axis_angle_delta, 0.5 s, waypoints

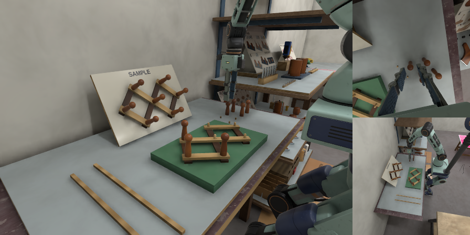R 462 -149 829, 1 0 -100, 1 -100 0, 38. Base. Camera 25 705 1073, 63 -69 -36, -74 -67 0

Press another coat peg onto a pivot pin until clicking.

position: 0.1 0.3 -6.1; rotation: -0.94 0.33 0.12 0.4
base: 0.0 0.0 0.0
